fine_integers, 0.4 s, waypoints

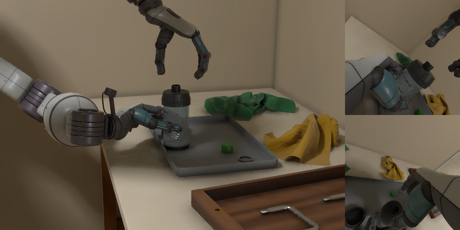R 728 -303 219, 0 0 -100, 74 -68 0, 84, tips 22 6 153, 30 109 155, 5 110 155. L 710 -296 72, 91 -35 -24, -35 -93 0, 63, tips 22 -16 153, 29 -99 155, 5 -100 155. Camera 136 -1519 498, 41 87 -29, 91 -42 0
72757,-30271,21933,-28736,-12628,-45,8356,2196,550,15348,3009,10934,15496,543,10960,15470,71029,-29570,7190,22706,-4151,17833,6272,2245,-1596,15280,2936,-9856,15511,519,-9959,15481

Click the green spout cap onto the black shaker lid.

78826,-35925,21192,-23911,-20289,143,8262,2098,678,15349,3004,10996,15490,548,11068,15471,71050,-29697,7100,22715,-4152,17823,4767,2452,-5246,14482,2985,-7635,15140,571,-8718,15176
